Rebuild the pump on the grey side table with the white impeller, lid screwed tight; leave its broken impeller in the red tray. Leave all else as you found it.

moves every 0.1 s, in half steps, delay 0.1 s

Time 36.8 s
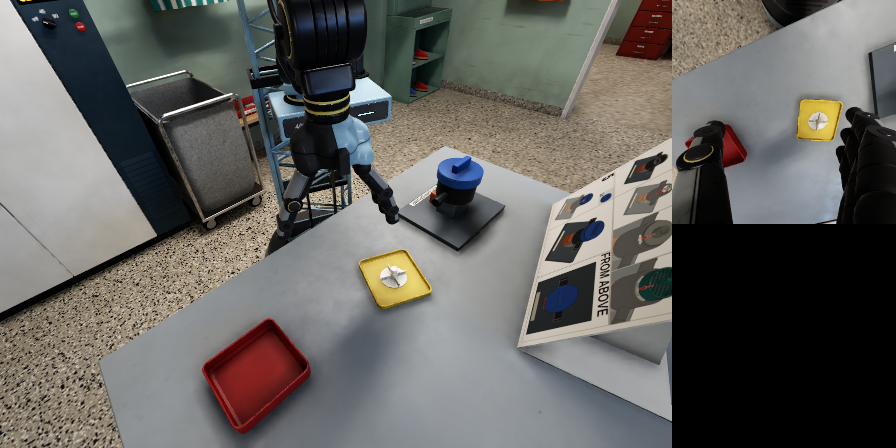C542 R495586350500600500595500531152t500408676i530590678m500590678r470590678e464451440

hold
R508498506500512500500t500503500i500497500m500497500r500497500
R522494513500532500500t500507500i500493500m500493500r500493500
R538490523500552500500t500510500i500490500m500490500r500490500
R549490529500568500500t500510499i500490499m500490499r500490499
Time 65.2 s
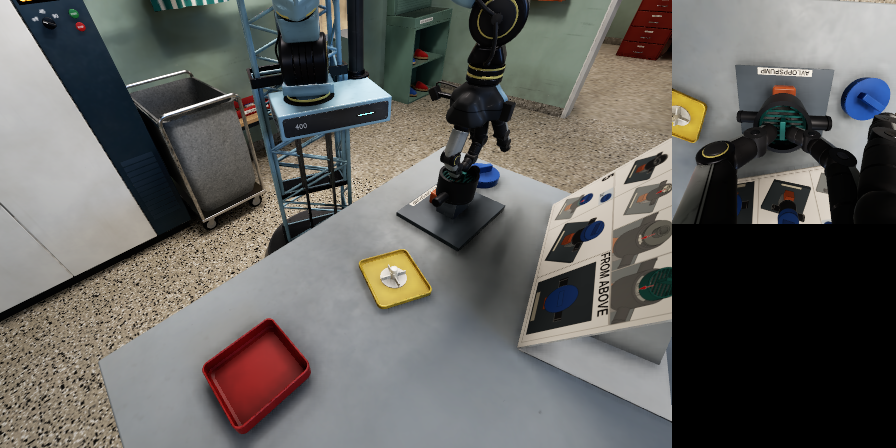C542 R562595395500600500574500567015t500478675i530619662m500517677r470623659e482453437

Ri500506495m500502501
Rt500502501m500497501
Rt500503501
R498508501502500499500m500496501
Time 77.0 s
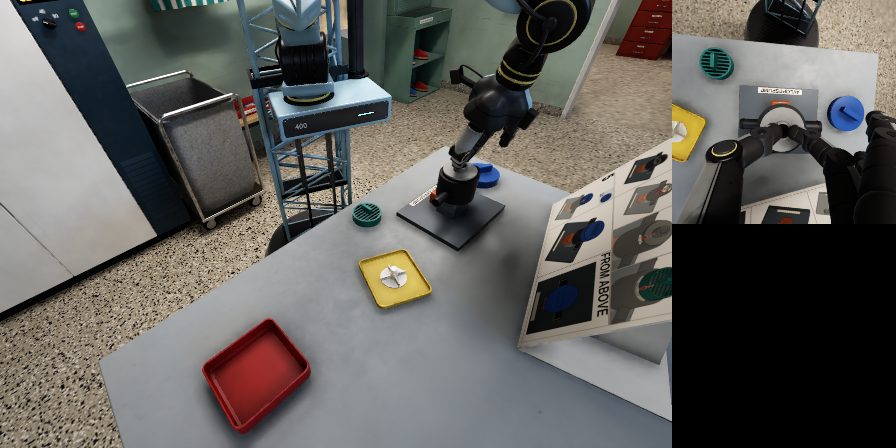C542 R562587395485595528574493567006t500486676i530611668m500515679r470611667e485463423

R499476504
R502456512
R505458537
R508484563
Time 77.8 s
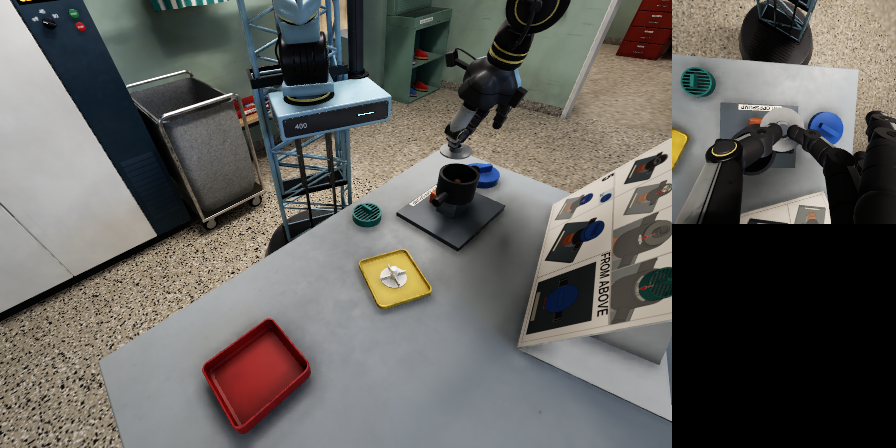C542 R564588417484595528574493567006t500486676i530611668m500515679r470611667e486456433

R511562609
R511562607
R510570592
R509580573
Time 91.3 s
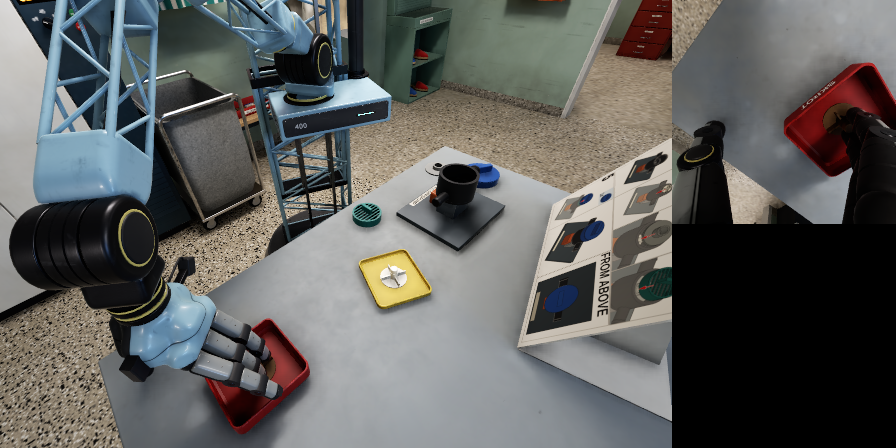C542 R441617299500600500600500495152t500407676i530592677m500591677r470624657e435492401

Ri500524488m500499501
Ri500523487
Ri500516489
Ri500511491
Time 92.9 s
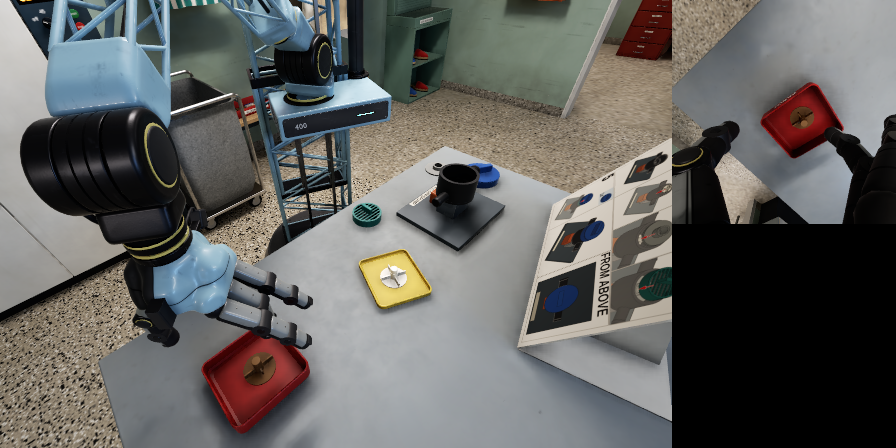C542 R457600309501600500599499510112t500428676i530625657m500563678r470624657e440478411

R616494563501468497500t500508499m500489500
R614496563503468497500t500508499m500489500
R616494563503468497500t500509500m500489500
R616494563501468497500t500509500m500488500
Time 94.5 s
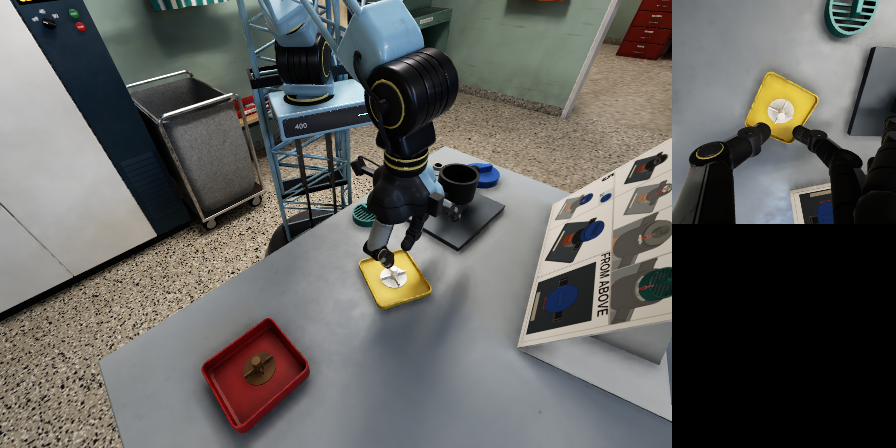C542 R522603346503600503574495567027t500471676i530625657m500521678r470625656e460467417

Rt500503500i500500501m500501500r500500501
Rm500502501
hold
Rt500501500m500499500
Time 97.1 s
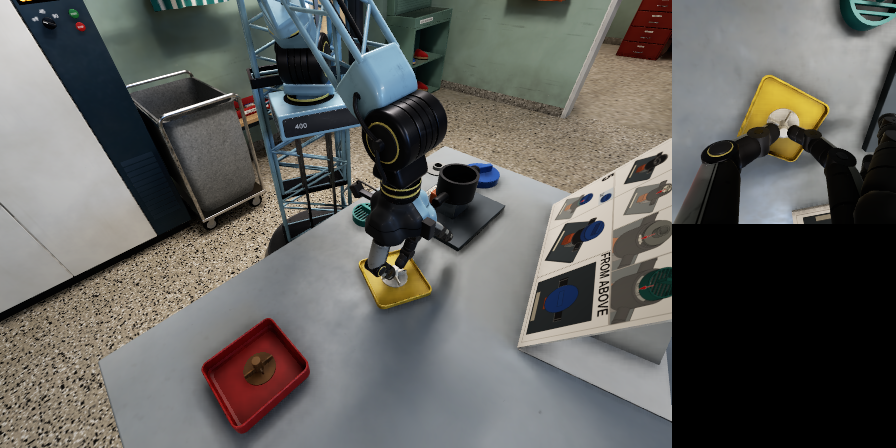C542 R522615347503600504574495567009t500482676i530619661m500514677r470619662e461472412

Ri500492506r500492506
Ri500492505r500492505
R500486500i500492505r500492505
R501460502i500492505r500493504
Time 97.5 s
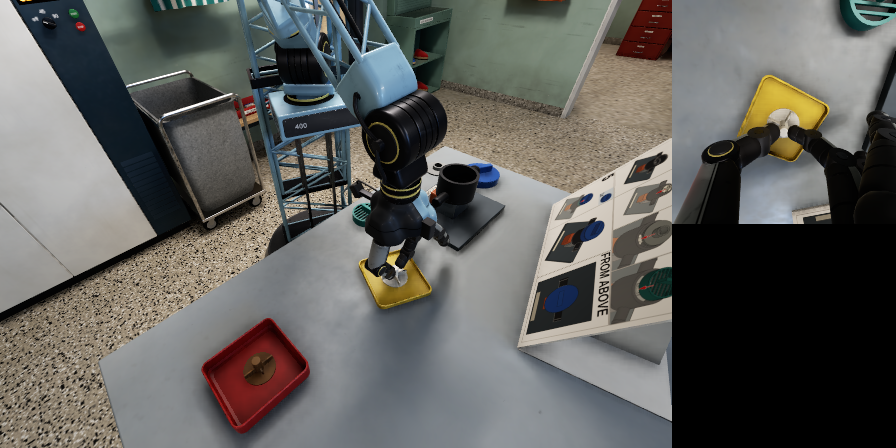C542 R522615347503600504574495567009t500482676i530608669m500515678r470608670e461472412

R510434511499498498500i500492505r500492504
R523416528500494500500i500492504
R540422547500488500500r500494503
R560438568500482500500i500496502r500494503
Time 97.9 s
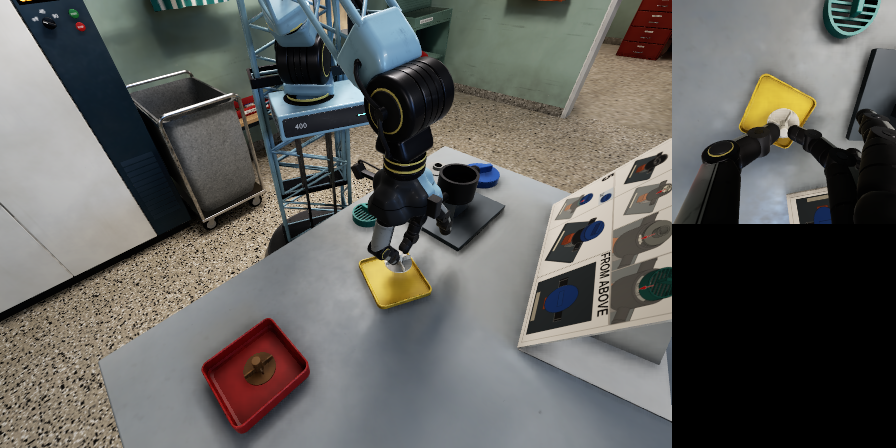C542 R525602350504600503572495569009t500482676i530599675m500515678r470600674e462464421

R572454583502478499500i500497501
R580458592503476501500e523470541
R583458596502476499500
R584458597502476499500
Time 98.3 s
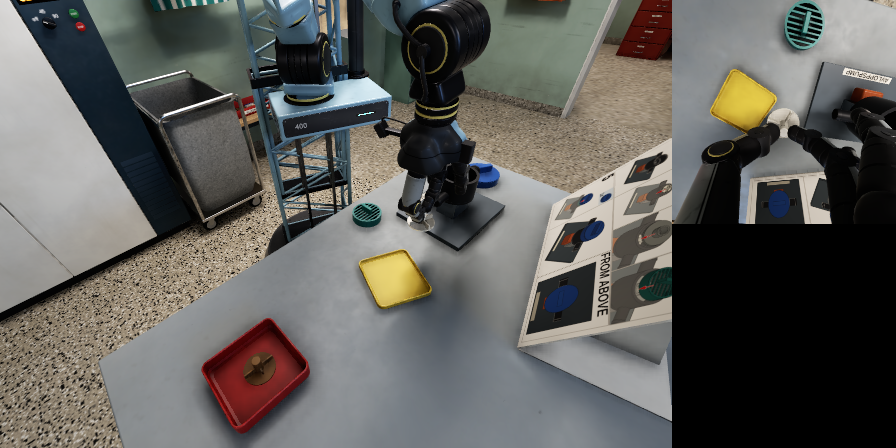C542 R539592368503600504561495579009t500482676i530595676m500515678r470595676e467457431

R582458594502476499500
R582460592500478500500
R571468581502480499500
R557480565502484499500
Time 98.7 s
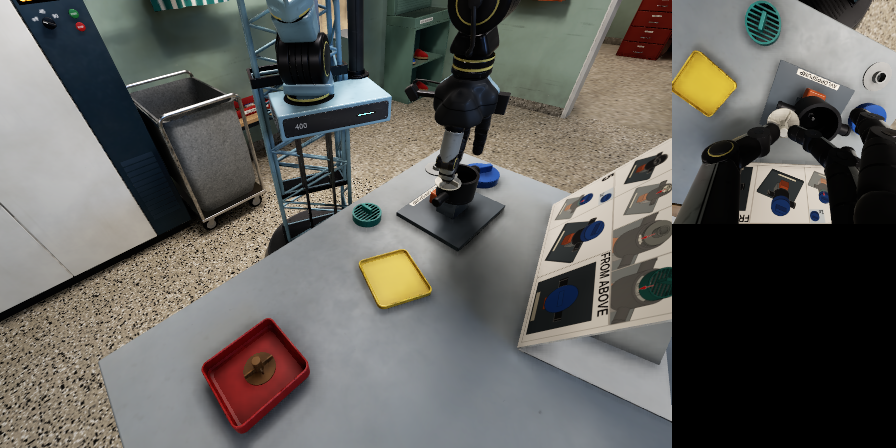C542 R556583387502600504547496588009t500482676i530595676m500515678r470595676e473452439

R538502540502488499500
R518526521
R507532508
R501520502
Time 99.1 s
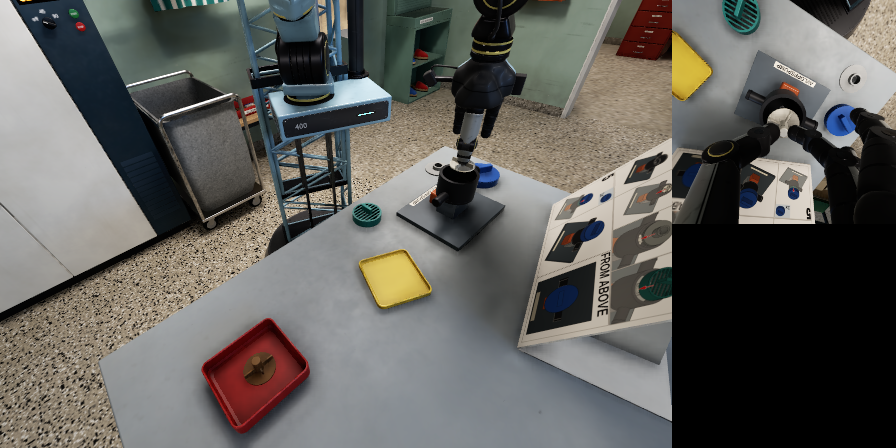C542 R562585395502600504541495591009t500483676i530595676m500515678r470595676e476453437

hold
hold
hold
hold
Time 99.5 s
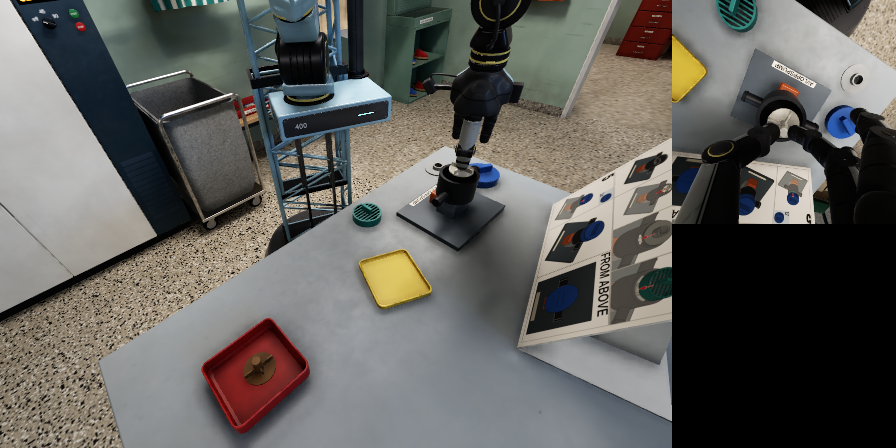C542 R562586395502600505541495591009t500483676i530595676m500515678r470595676e476453437

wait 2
R497516499
R495532498
R497542497
R497536497
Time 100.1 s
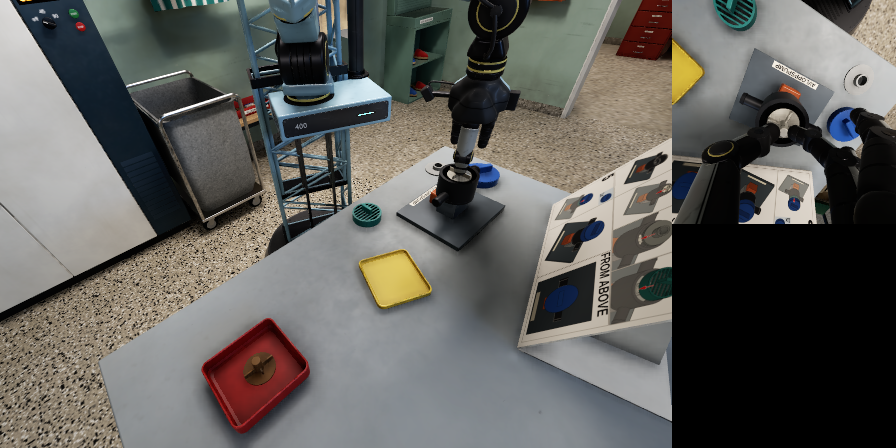C542 R562592395502600505541495591009t500482676i530595676m500515678r470595676e477455434

R500522500
R498508501
hold
hold
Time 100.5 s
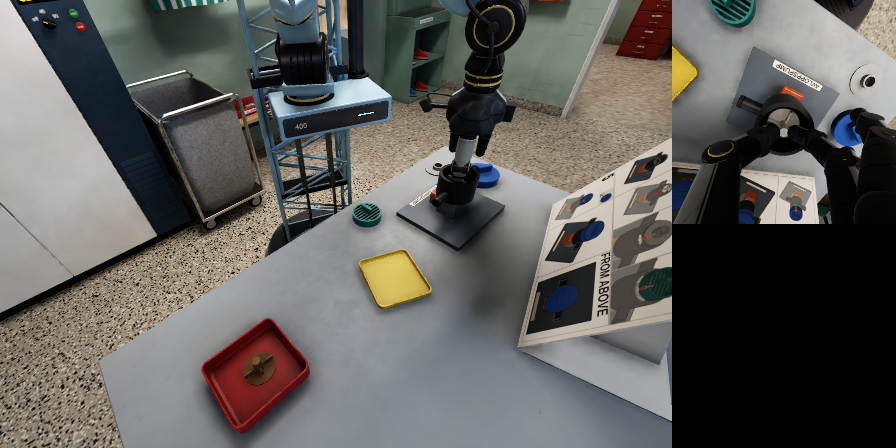C542 R562595395502600505541495591009t500482676i530595676m500515678r470595676e477456432

R500500500
R500504500
R500508500
R500512500
R500512500
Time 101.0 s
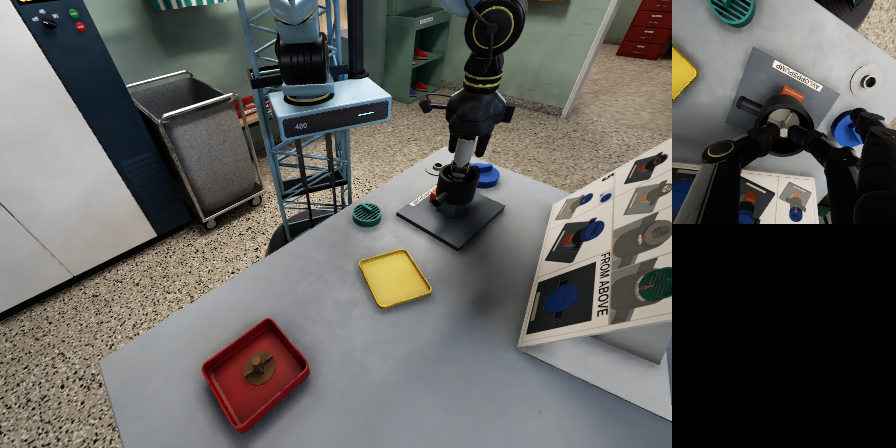C542 R562596395502600505541495591009t500482676i530595676m500515678r470595676e478456432

hold
R500500500
hold
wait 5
Rt500502499m500496499
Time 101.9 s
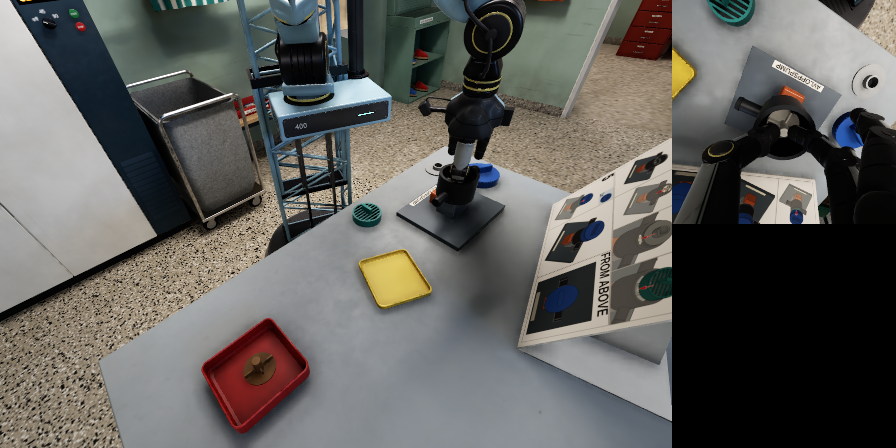C542 R562597395502600505541495591009t500483676i530595676m500515678r470595676e478456431

Rt500499500m500501500
R500498500
Rt500499500m500501500
Rt500498500m500501500
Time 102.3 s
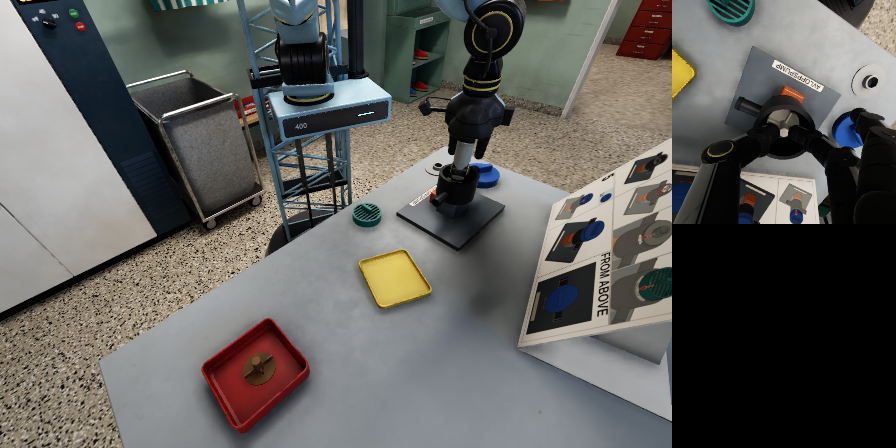C542 R562596395502600505541495591011t500482676i530595676m500516678r470595676e478456431

Rt500498500m500502500
Rt500497500
Rt500498500m500501500
Rt500495500m500505500
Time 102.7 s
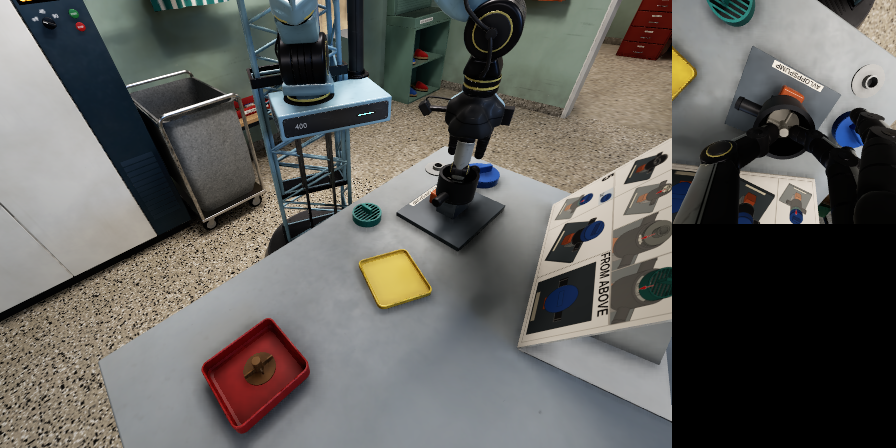C542 R562596395502600505541495591012t500481675i530595676m500516678r470595676e478456431

Rt500493501m500506500
R499496498t500492501m500507500
R499494498m500507501
R499494498t500492501m500506501
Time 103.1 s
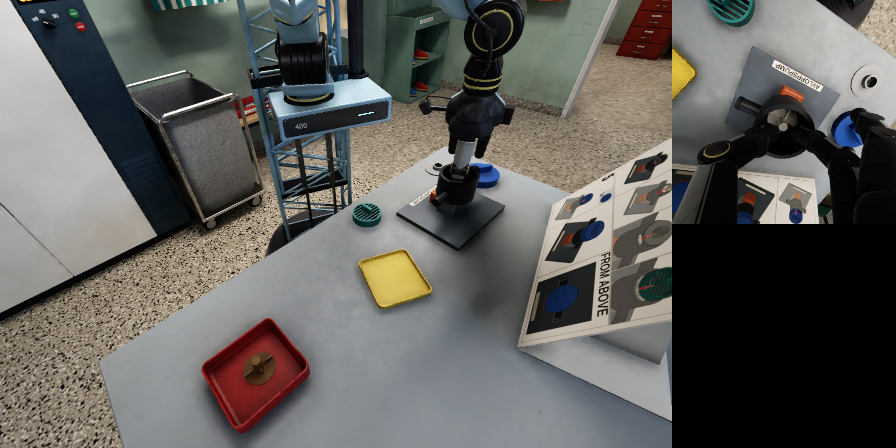C542 R562596395502600505541495591018t500479675i530595676m500520677r470595676e478456432

R499494498m500504501
R499490498t500499501i500529482m500499500r500529481
R499486498t500504500i500523487m500493499r500523486
R497480499t500506499i500507496m500491498r500508495
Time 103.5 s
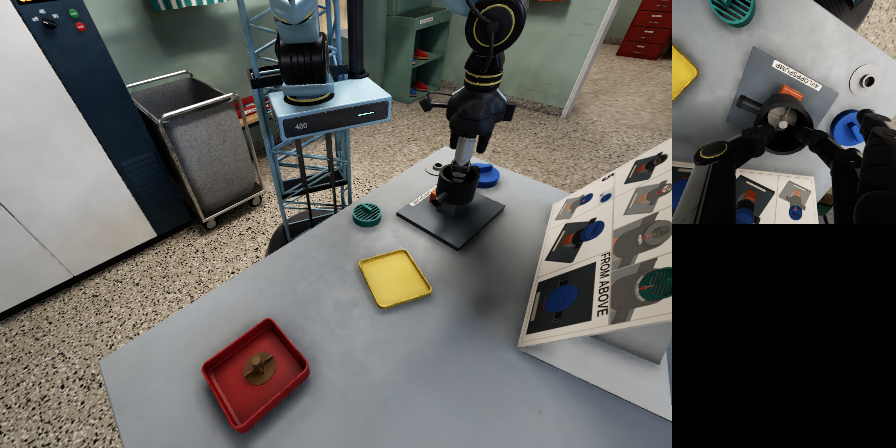C542 R562594395502600505541495591020t500477675i530615665m500521677r470614665e477455433

R498478501t500505499i500494504r500492505
R500482500t500497501i500509492m500504502r500510492
Rr500512491
Rm500506502r500512491
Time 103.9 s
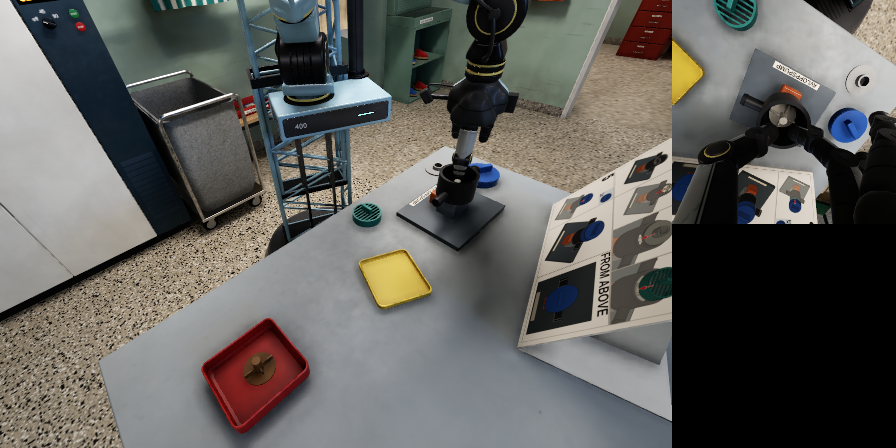C542 R562590395502600505541495591017t500478675i530620661m500519678r470620661e476454435

Ri500505496r500505496
hold
hold
R502498525498506501500t500502500m500498500
R507494555498512501500i500499501m500496499r500499501
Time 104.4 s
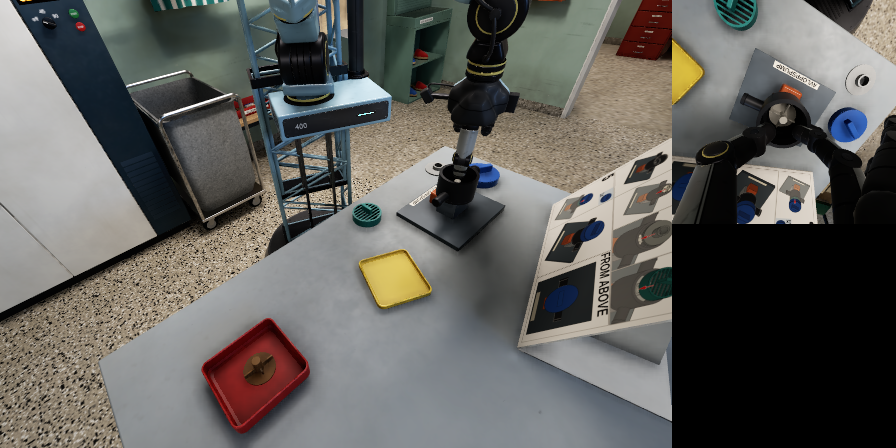C542 R562590395502600505541495591022t500477676i530625657m500522678r470625657e477453436

R512490591496520501500t500505498i500495505m500492497r500496504
R513488612496526501500t500500501i500499500m500499500r500499500
R515488624497530503500t500502499i500499500m500497499r500499500
R514490629497530503500t500499501i500503497m500503502r500503498
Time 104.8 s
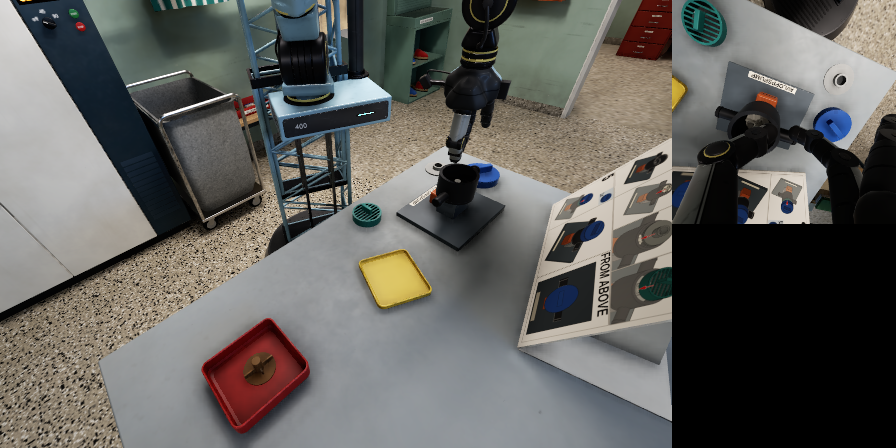C542 R564589414502600502555498584014t500479675i530621661m500517677r470622659e481446453

R515506626497530503500i500503497m500502501
R515526618497528503500i500503497
R512560591499522503500
R507586561501514502500i500506494e543526436
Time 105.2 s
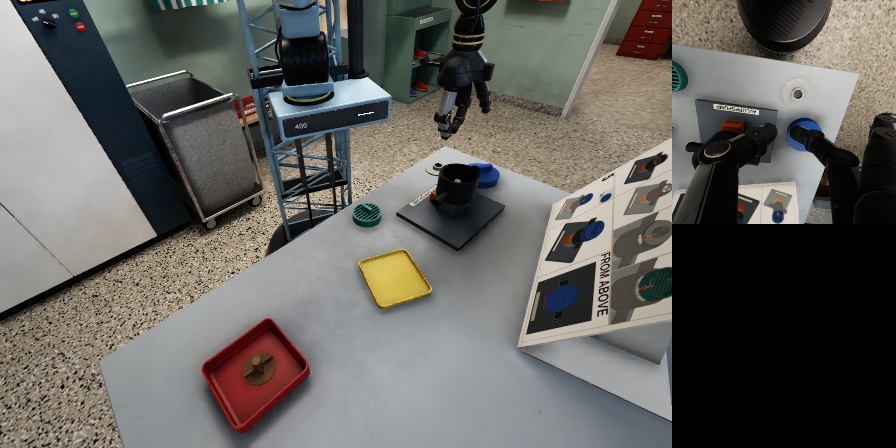C542 R566591439499600498571502571017t500479676i530618663m500518678r470625657e488443464

R503586533503508501500e542532428
R502564512e535526449
R501532504e520512478
hold
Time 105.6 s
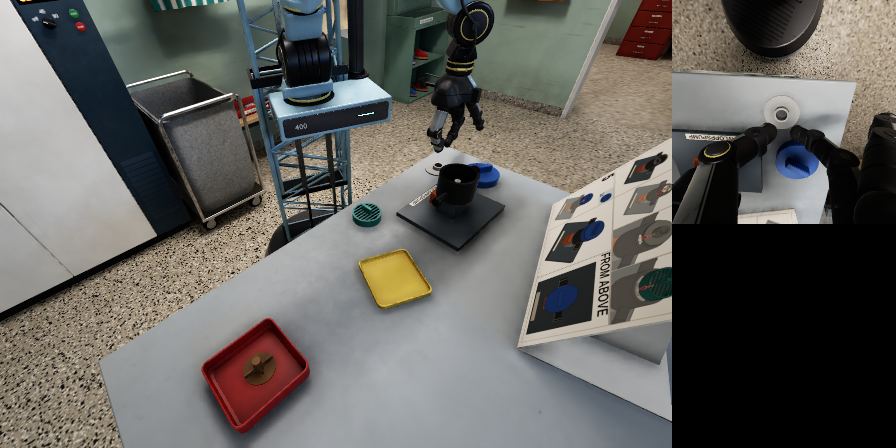C542 R567607445498600499574502567017t500478676i530619662m500519678r470625657e495448453

hold
R498500501
hold
hold
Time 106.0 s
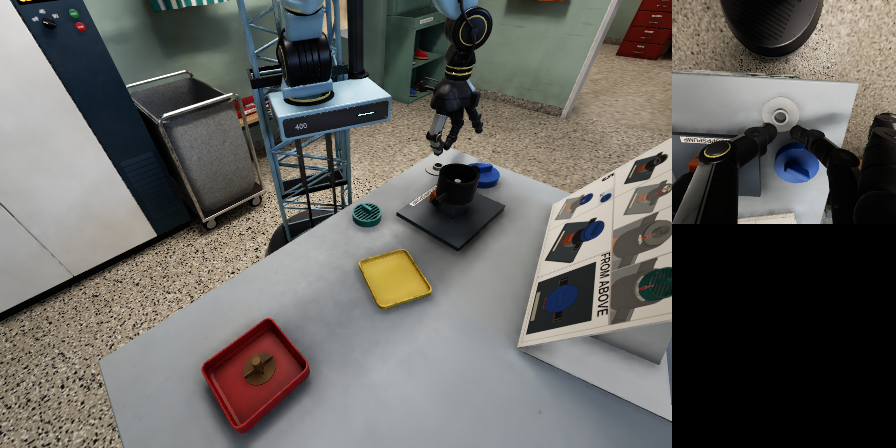C542 R567607445498600499574502567017t500478676i530619662m500519678r470625657e495448453

hold
R499518496
R496534495
R496542495
R497536499
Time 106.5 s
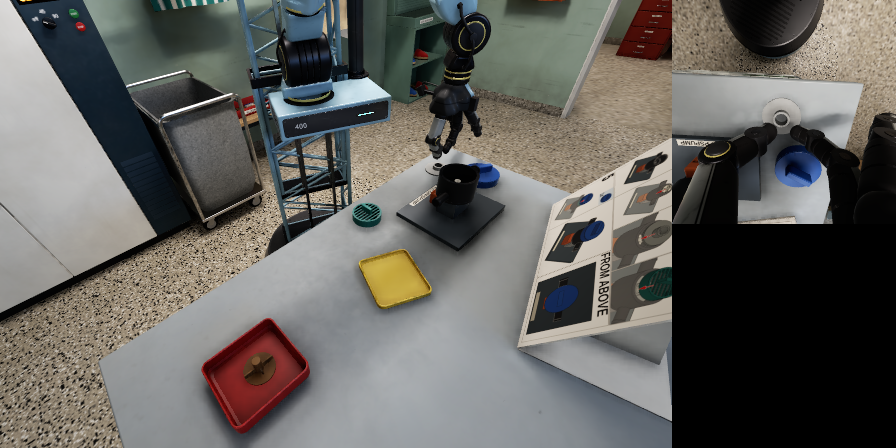C542 R566612444498600499574502567017t500478676i530619662m500519678r470625657e499450449

R498530501
R500522500
R500512500
hold
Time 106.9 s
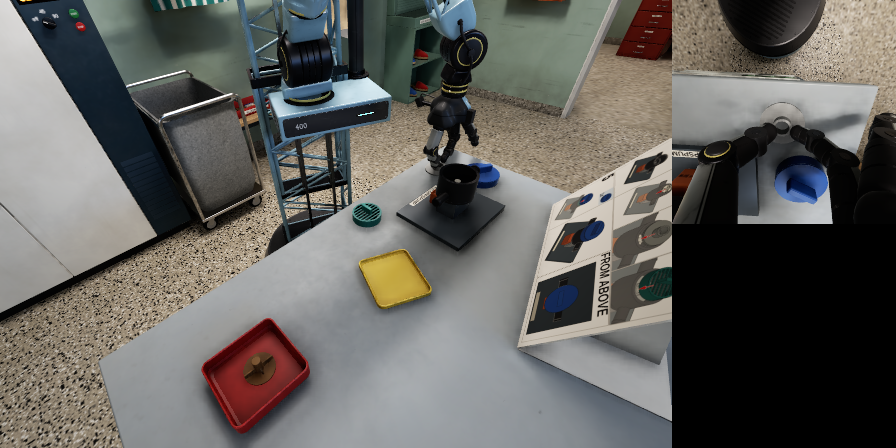C542 R566618444498600499574502567017t500478676i530619662m500519678r470625657e502452446

hold
Rt500502500m500498500
Rt500505500m500495500
hold
Rt500505500m500500499
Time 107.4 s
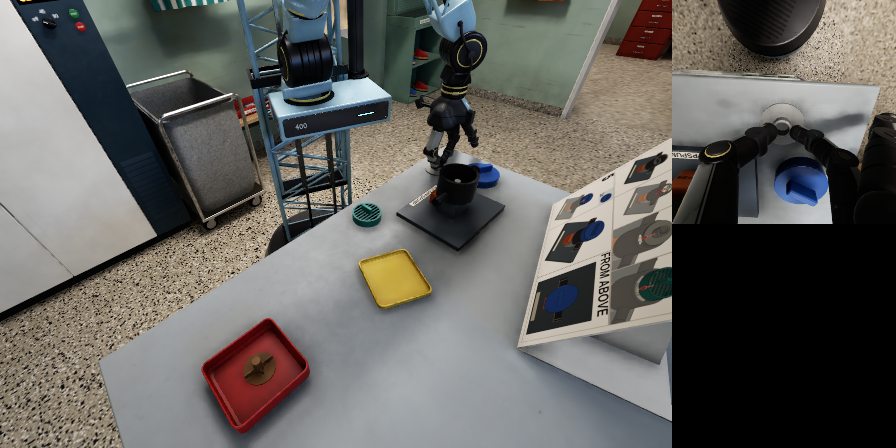C542 R566618444498600499574502567014t500480676i530619662m500517678r470625657e502452446

Rt500506500m500501500
Rt500506500m500501500
Rt500505500
Rt500502500
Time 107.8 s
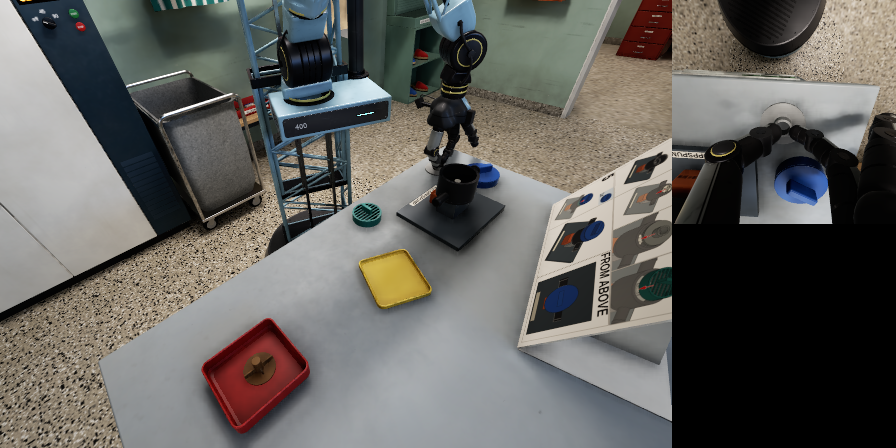C542 R566617444498600499574502567008t500486676i530619662m500518678r470625657e502452446

Rt500502499i500505496m500495498r500498502
Rt500504498i500501499m500491497r500493506
Ri500497502r500493506
Ri500494505r500492506
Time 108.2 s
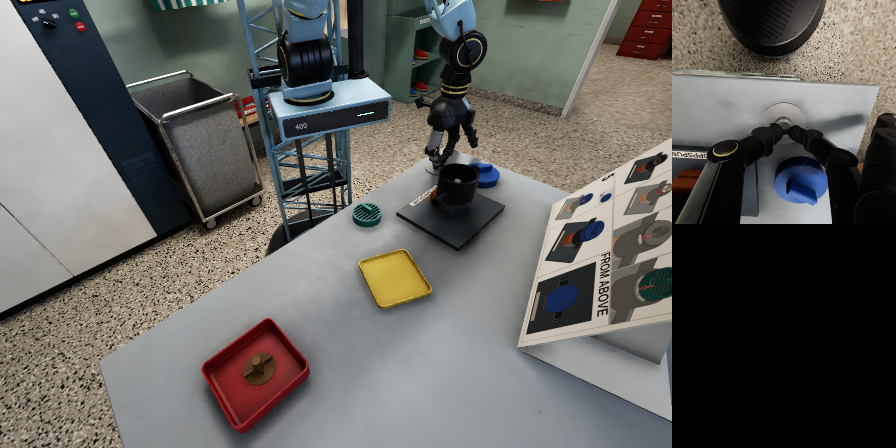C542 R566617444498600499574502567006t500487676i530619662m500516677r470621660e502452446

Ri500496503r500492506
Ri500498501r500492506
Rr500492505
R500500500i500497502r500492505
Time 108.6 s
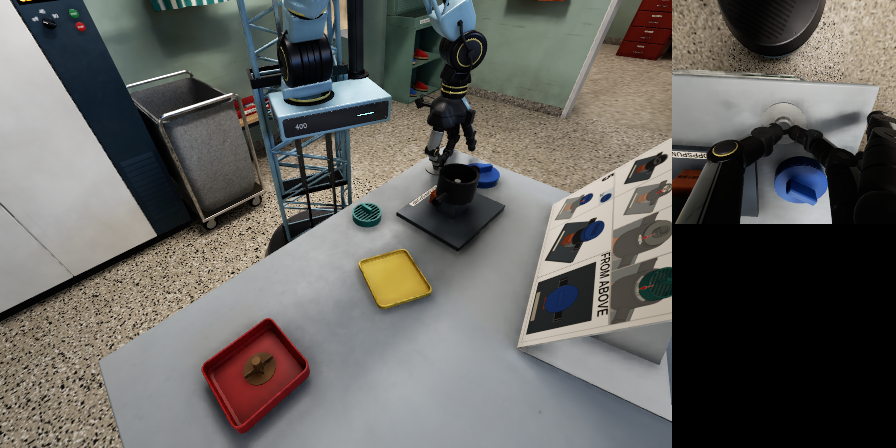C542 R566617444498600499574502567006t500487676i530611668m500516677r470610668e502452446

R499480498i500494504r500493504
R499456496r500493504
R498428482
R496414465
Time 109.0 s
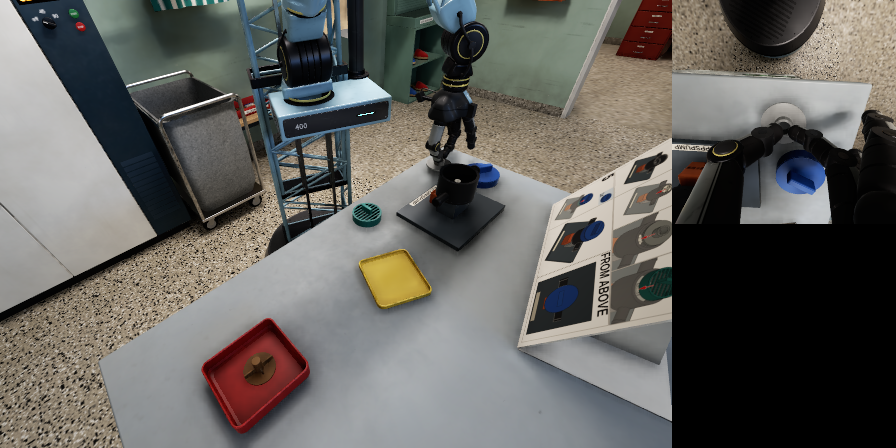C542 R566609443499600498574502567006t500487676i530606671m500516678r470602673e496449451

R493416439501500497500
R490426419503500497500
R486434403
R487438394504500499500
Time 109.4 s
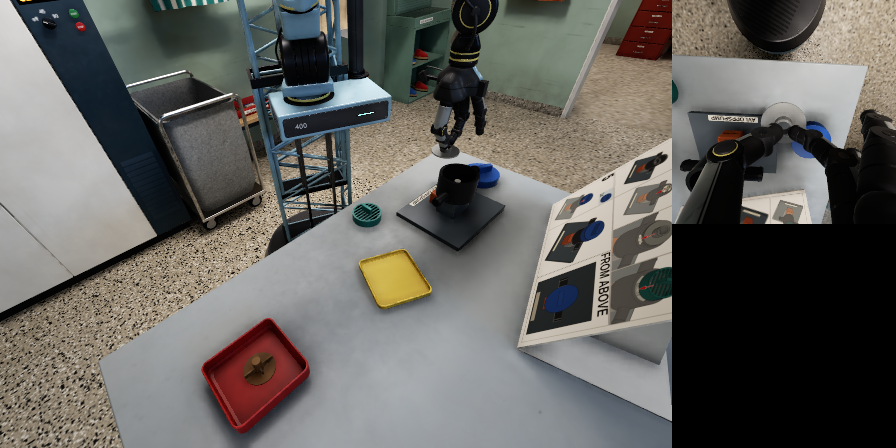C542 R564593428500600500574500567006t500487676i530606671m500516678r470601673e485445456

R487438394
R486440395502500499500
R489446404501500497500
R490458414
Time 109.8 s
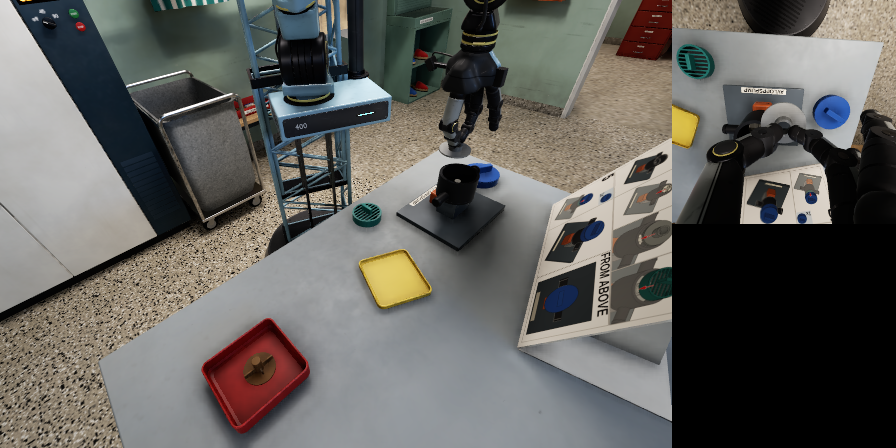C542 R563581407502600502574497567006t500487676i530606671m500516678r470601673e479446452

R491490427
R492524441500502500500
R496544465e498524448
R498544484
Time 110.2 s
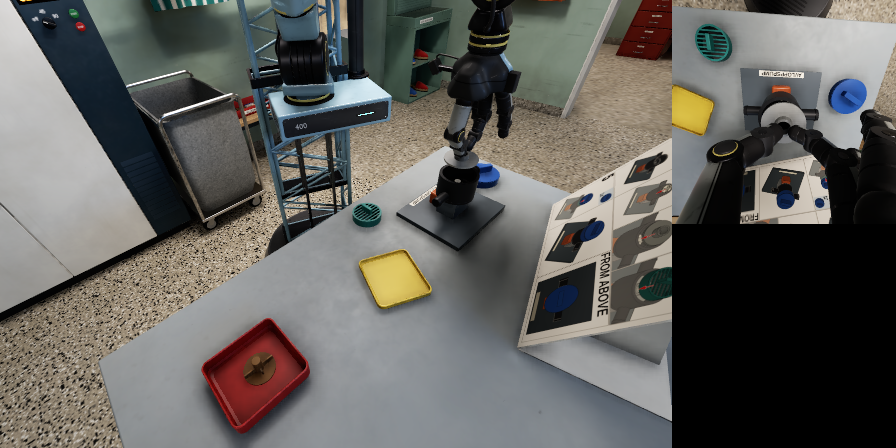C542 R561582395502600503574496567006t500487676i530606671m500516678r470601673e477448446

R499528498
hold
hold
hold
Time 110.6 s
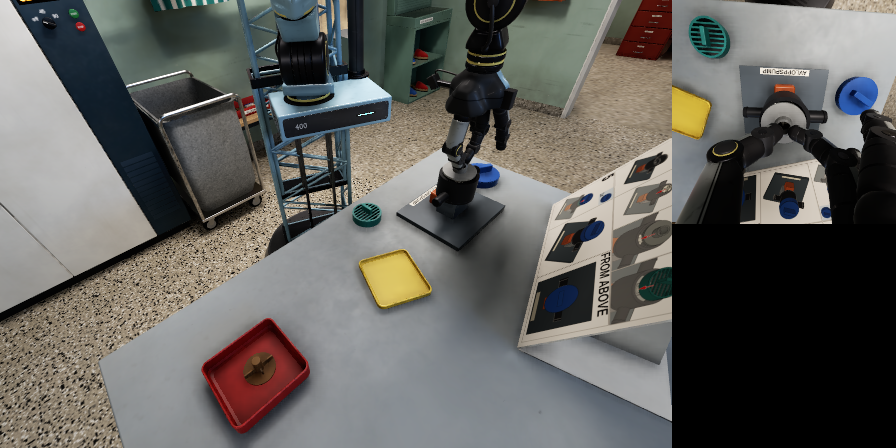C542 R561587394502600502574497567006t500487676i530606671m500516678r470601673e478451441

hold
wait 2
R506500498509498507500
R509498497519498517500
R512502492525498521500
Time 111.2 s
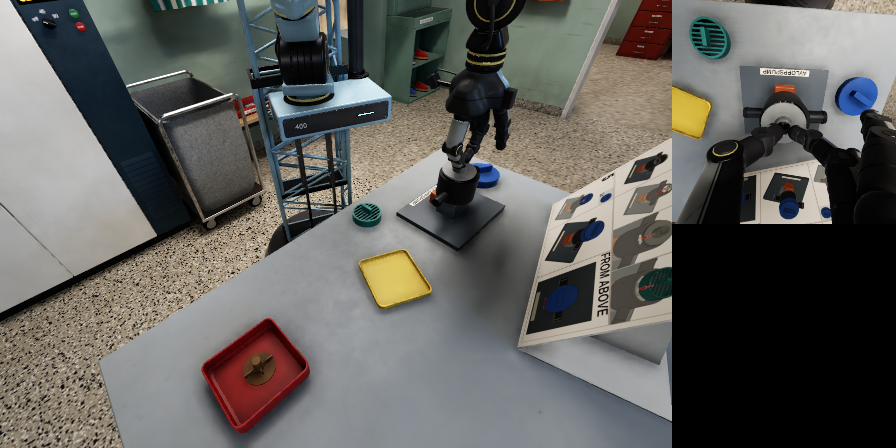C542 R562587394499600506574497567006t500487676i530606671m500516678r470601673e480454436

R508502493525500521500
R506504494522500520500
R507504491519500517500
R507506491512500510500
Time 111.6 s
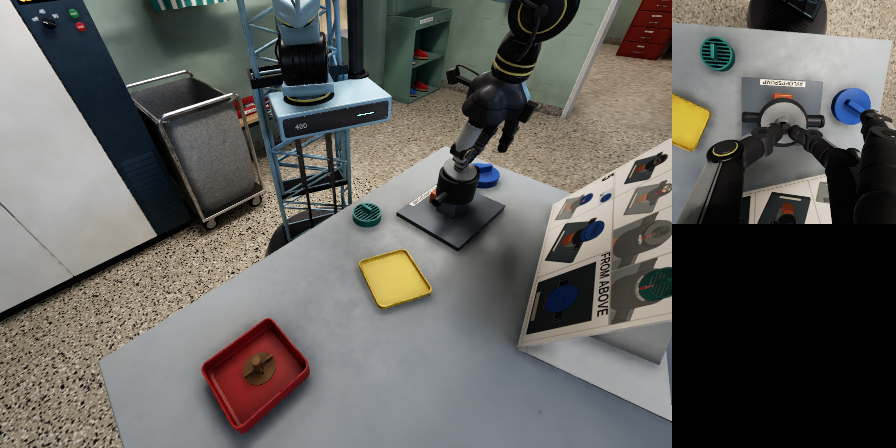C542 R563587393485596522574497567006t500487676i530606671m500516678r470601673e486463423

R506506494
R503508497
R502512499
R500516500
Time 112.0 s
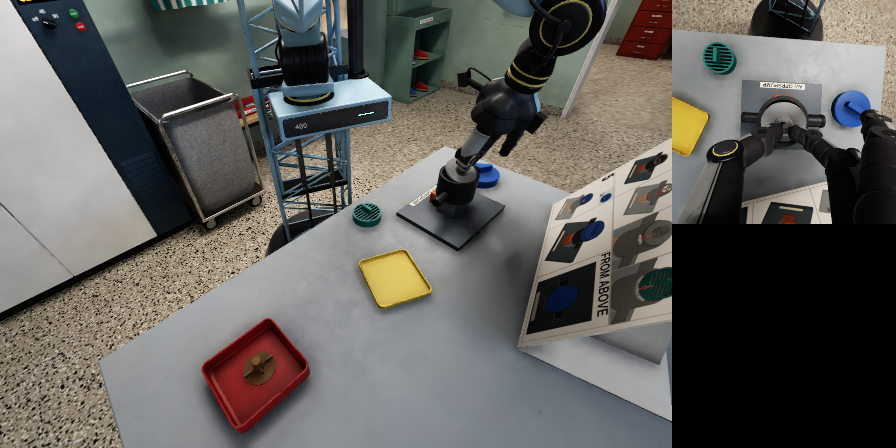C542 R564588392482595525574496567006t500487676i530606671m500516678r470601673e487465421

R500518500
R500518500
R500518500
R498516501
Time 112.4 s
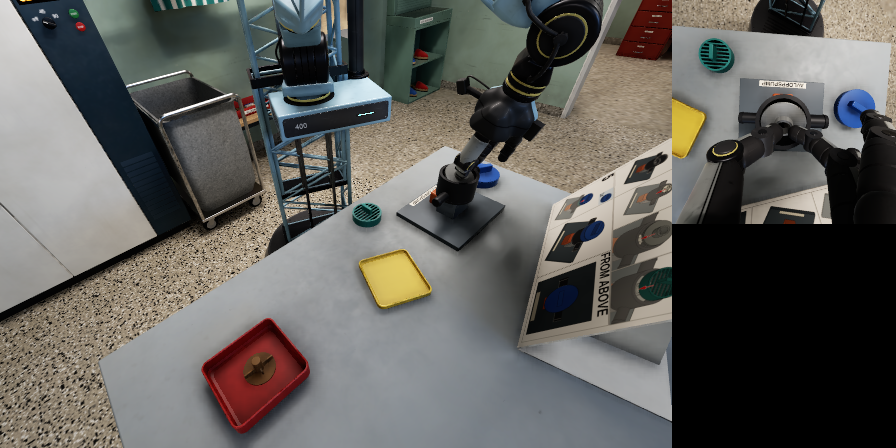C542 R564592392482595525574496567006t500487676i530606671m500516678r470601673e488467419

R498514501
R498510501
R499508503
R499506503
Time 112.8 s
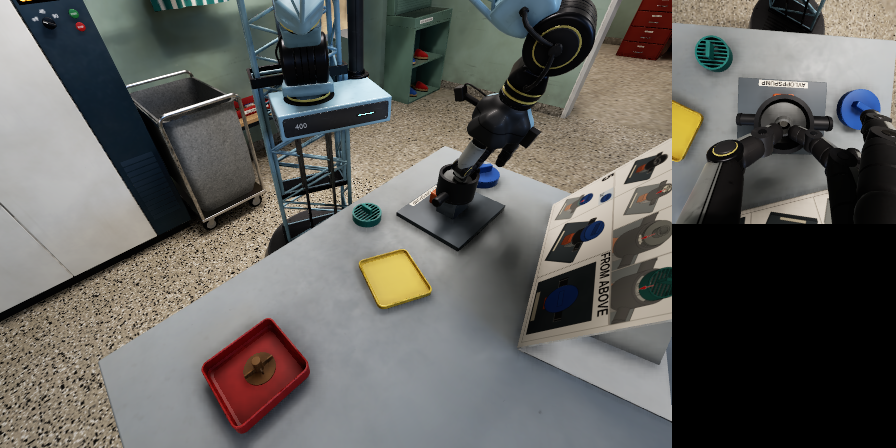C542 R564595392482595525574496567006t500487676i530606671m500516678r470601673e488467418

R499504503
hold
hold
R500502500
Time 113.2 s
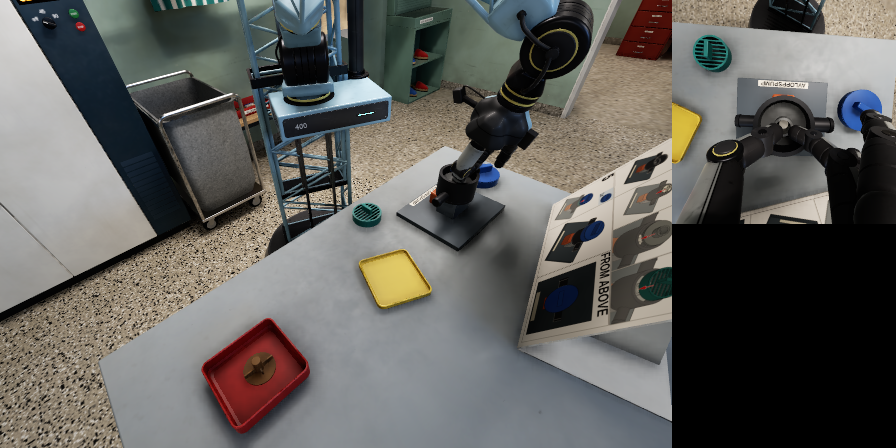C542 R564596393482595525574496567006t500487676i530606671m500516678r470601673e488467418

Rt500502498i500504497m500495498r500506497
R500500500t500498499i500511492m500498499r500516490
Rt500495500i500514490m500501500r500518488
Ri500514489r500515489
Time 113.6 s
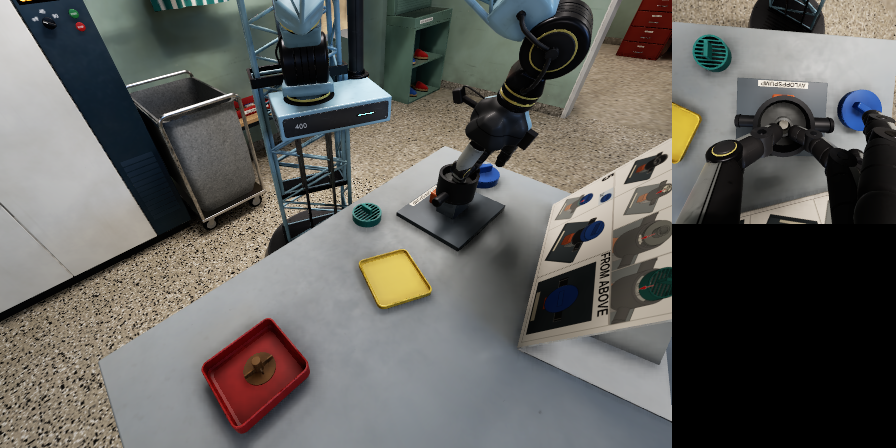C542 R564596393482595525574496567007t500485675i530612667m500515677r470611668e488467418

R500498500i500510492r500511491
R500492500m500502501
R498478501498500501500t500498500m500501501r500503497
R499466503495500498500t500497500m500502500
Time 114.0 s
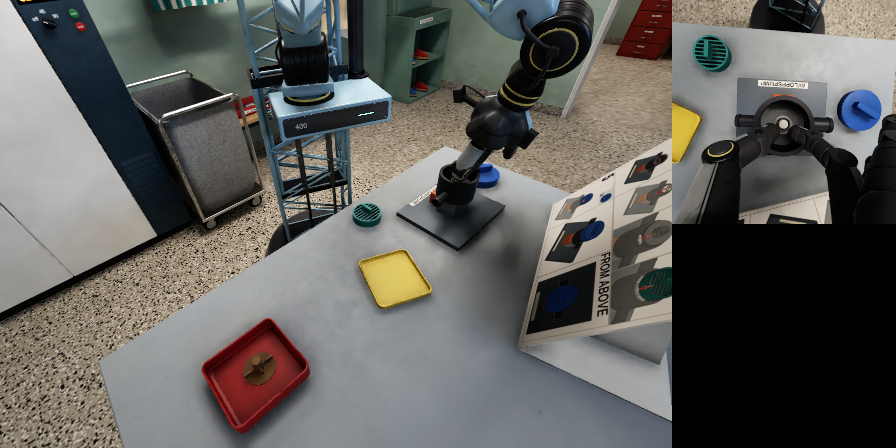C542 R564595393482595525574496567011t500482676i530625657m500516678r470624658e488467418

R496468508483500487500t500497500m500503500
R491478512471500479500
R488486515466500476500
R490490514469500479500t500499500
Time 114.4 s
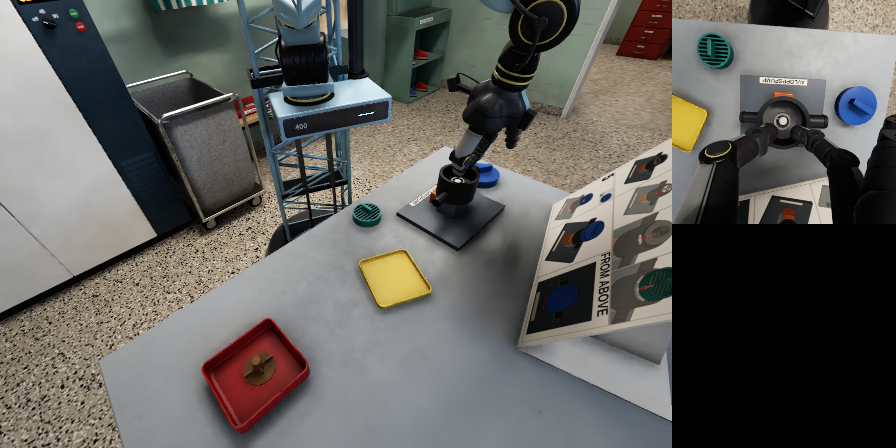C542 R563589394492599511574498567017t500479676i530625657m500519678r470624657e482455433

R494496506480500486500
hold
R499500498
hold
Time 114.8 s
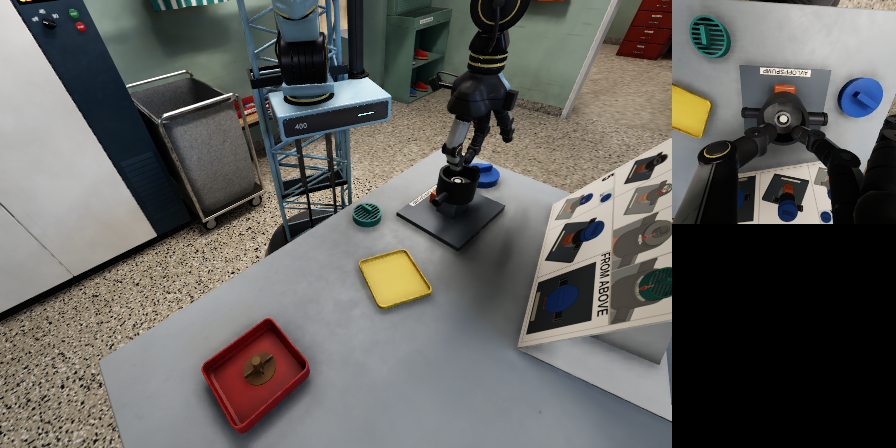C542 R562589395500600500574500567018t500478676i530625657m500520678r470624657e480451441

hold
R475498501t500499500m500501500
R446494498
R413490499
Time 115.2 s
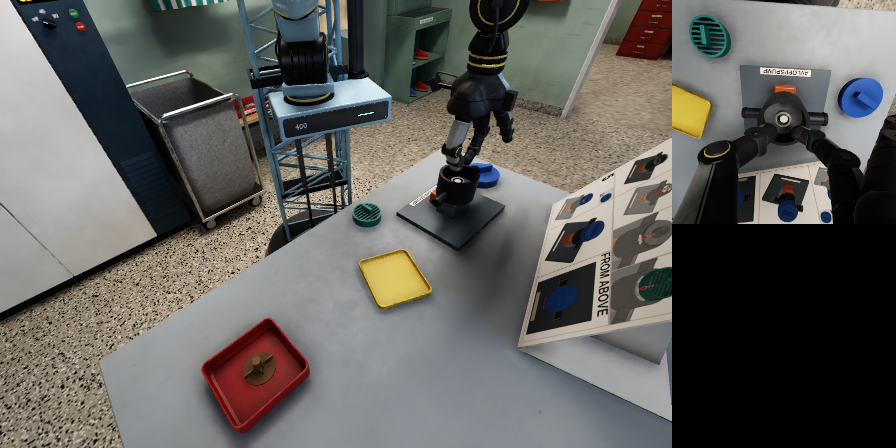C542 R559589395500600500574500567019t500478676i530625657m500520678r470624657e478450443

R394488500
R379488499e468468577
R372488499e476470581
R374502498
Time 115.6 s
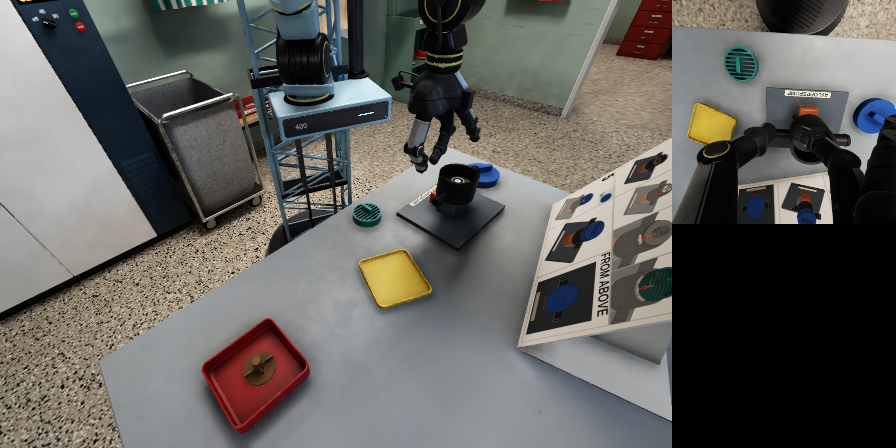C542 R537586394501600500574500567020t500478676i530625657m500521678r470624657e470443458

R380524498
R404558498
R434584500
R466586499
